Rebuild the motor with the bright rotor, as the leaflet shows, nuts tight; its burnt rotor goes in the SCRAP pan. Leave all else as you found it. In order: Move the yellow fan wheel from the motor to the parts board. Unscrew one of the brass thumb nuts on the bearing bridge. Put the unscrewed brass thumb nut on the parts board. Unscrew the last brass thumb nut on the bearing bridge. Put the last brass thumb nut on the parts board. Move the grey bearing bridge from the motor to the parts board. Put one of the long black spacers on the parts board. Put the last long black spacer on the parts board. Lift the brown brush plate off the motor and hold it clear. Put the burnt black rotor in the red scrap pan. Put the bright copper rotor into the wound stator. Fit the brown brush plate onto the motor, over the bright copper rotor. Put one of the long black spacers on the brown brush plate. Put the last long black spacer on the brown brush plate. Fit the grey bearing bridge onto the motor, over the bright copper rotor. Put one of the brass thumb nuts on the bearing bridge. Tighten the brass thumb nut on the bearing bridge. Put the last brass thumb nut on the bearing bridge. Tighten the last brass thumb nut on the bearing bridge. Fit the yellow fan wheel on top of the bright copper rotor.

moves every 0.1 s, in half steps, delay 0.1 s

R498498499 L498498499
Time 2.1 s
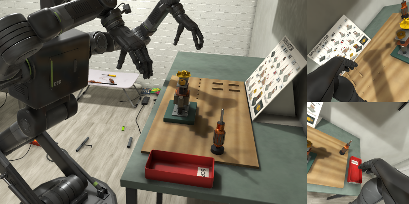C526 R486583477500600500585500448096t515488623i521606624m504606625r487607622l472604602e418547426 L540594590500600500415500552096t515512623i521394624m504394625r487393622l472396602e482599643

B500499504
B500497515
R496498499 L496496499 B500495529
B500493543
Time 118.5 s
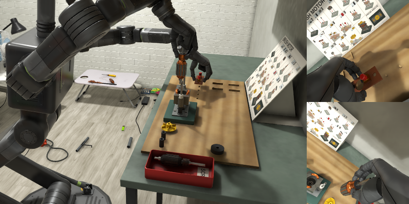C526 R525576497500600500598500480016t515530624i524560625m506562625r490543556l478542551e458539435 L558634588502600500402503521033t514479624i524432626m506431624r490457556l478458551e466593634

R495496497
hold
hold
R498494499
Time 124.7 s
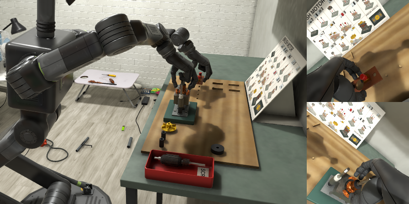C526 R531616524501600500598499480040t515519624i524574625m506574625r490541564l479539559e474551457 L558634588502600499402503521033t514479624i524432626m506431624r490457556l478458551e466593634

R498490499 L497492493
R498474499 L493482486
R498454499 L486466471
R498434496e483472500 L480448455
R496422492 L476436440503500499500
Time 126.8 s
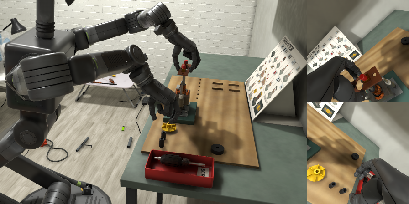C526 R508622463500600501598500480040t515519624i524574625m506574625r491541566l479539559e440563401 L531600523504600506402503520032t514479624i523432626m506431624r490457556l478458551e481571599

R494506491 L499512504t503484497i500507499m500507498
hold
Li499508498
hold
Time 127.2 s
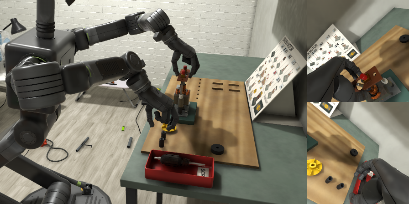C526 R508624460500600501598500480040t515519624i524574625m506574625r491541566l479539559e439564399 L531603523504600506402503520033t515479624i524431626m507431624r490457556l478458551e481572600

hold
hold
R499496504
hold
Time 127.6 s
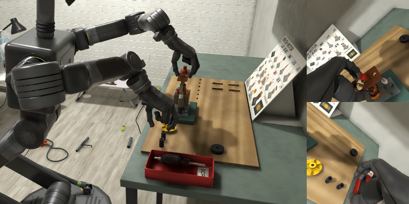C526 R508624460500600501598500480040t515519624i524574625m506574625r491541566l479539559e439564399 L531603523504600506402503520033t515479624i523431626m507431624r490457556l478458551e481572600

hold
R498498503
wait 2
Rt500497501i499504501m500497498
Rt500489502i497514502m499483489
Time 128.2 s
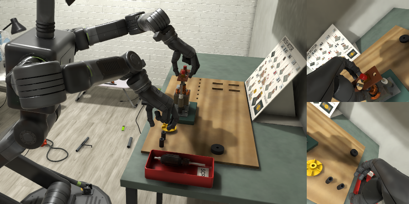C526 R508624461500600501598500480040t515519625i524574625m506574625r491541566l479539559e440564400 L531603523504600506402503520033t515479624i523431626m507431624r490457556l478458551e481572600

Rt500478500i495524500m499473471
Rt500474498i494525497m500476461
Rt501480497i494517496m501487466
Rm501498481
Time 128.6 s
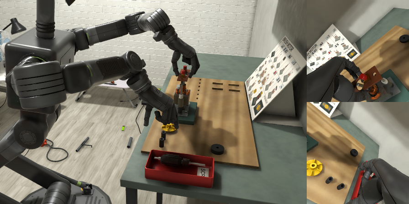C526 R508624461500600501598500480064t515494625i518601625m505545590r491541566l479539559e440564400 L531603523504600506402503520033t515479624i523431626m507431624r490457556l478458551e481572600

Rm501498492 Lt500484496m499508497
Rm500499495
hold
hold
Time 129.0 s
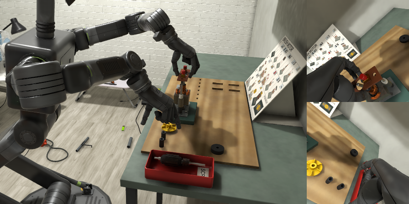C526 R508624461500600501598500480071t515488623i515606623m506543576r491541566l479539559e440564400 L531603523504600506402503520033t514479624i523431626m506431624r490457556l478458551e481572600

Rt500502501i500492502
Rt500507501i500486502 L498500503
Rt500512501i500483501 L497502505498502499500
Rt500513501i500487500 L498504503
Ri500488500 L498506503
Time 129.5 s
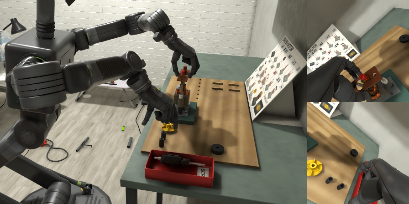C526 R508624461500600501598500480059t515494624i515592625m506543575r491541566l479539559e440564400 L531604523505600505402503520033t514479624i523431626m506431624r490457556l478458551e481572600

Ri500487500 L496508502
Rt499503498i499488500
Rt499508499i499488500 L499500502
Rt500510500i500495500
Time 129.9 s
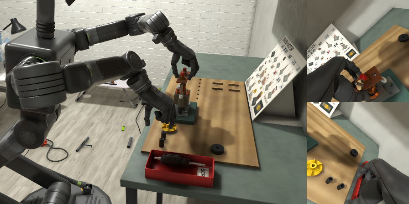C526 R508624461500600501598500480040t515504625i515576625m506543575r491541566l479539559e440564400 L531606523505600505402504521033t514479624i523431626m506431624r490457556l478458551e482573601

Rt500511500i500495500
Rt500511500
Rt500511500
Rt500501500i500497500 L498498503
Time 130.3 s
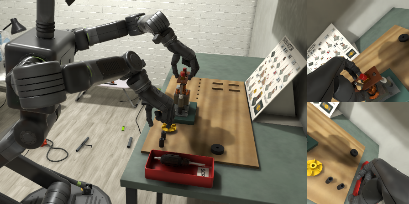C526 R508624461500600501598500480024t515517625i515569625m506543574r491541566l479539559e440564400 L531606523505600505402504520033t514479624i523431626m506431624r490457556l478458551e482573601

Rt501505499i501491498m500501498r500500499l500500499 L498504503
Rt500503500i500499500m500501500r500500501l500500501 L499508502
Rt500506499i500496499r499500500l500499500 L499510502
Rt499500500i499505501m500500501r500500501l500500501 L497508501
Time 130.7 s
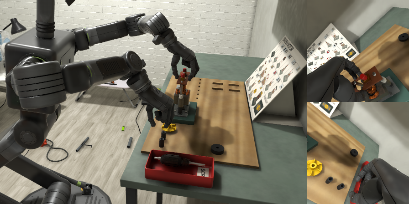C526 R508624461500600501598500480015t515523624i516564625m506544573r491540565l479539559e440564400 L531607523505600505402504520033t514479624i523431626m506431624r490457556l478458551e482574601

Rt500501500 L498510503
L498510503
Ri500501500 L498510503
L499508502
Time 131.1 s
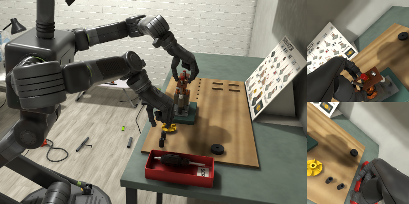C526 R508624461500600501598500480015t515525624i515568625m506544574r491540566l479539560e440564400 L531609523505600505402504520033t515479624i523431626m506431624r490457556l478458551e482575601

L499508502
L497510501
L497510501
L499510502
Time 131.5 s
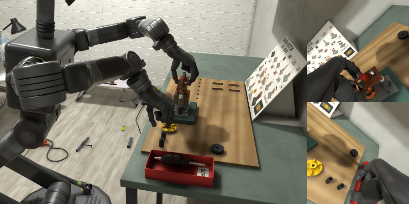C526 R508624461500600501598500480015t515525624i515568625m506544574r491540566l479539560e440564400 L531612523505600505402504520033t515479624i523431626m506431624r490457556l478458551e482577601

L498508503
L498508503
L499508502
L499510502
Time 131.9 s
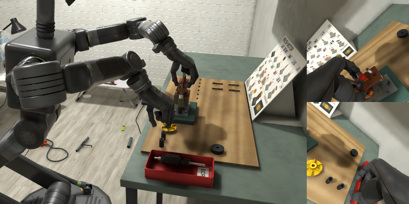C526 R508624461500600501598500480015t515525624i515568625m506544574r491540566l479539560e440564400 L531614523505600505402504520033t515479624i523431626m506431624r490457556l478458551e482578602

L497510501
L498510503
L498510503
L499508502
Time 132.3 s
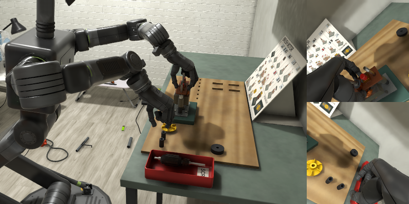C526 R508624461500600501598500480015t515525624i515568625m506544574r491540566l479539560e440564400 L531617523505600505402504520033t515479624i523431626m506431624r490457556l478458551e482579602

L499504502
Lt500482496i500508498
Lt501480496i500509498m500509497
Lt501478495i500510498m500510496
Lt501481496i499508498m500508497
Lt500493499i499503499m500503499
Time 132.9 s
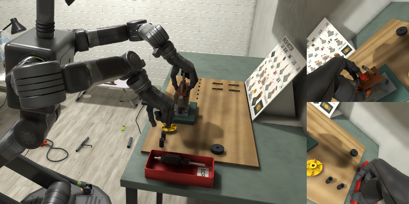C526 R508624461500600501598500480015t515525624i515568625m506544574r491540566l479539560e440564400 L531618523505600505402503520033t515480624i524432626m506432624r490457556l478458551e482580602

Lt500501500i499499500m500499500
Lt500501500i500499500m500499500
Lt500502500i500498500m500498500
L496500502t500502500i500498500m500498500
Lt500505500i500494500m500495501r500501501l500500501
